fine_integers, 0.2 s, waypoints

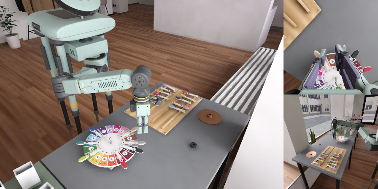R 735 -100 96, 1 -1 -100, 83 -57 1, 23. Base. Camera 1204 -535 690, -61 57 -55, 68 73 -1
73459,-9959,9561,27703,14605,101,2289,0,0,0

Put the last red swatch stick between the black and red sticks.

67385,-2896,8741,21320,23078,-15,2290,-9,-1,-3
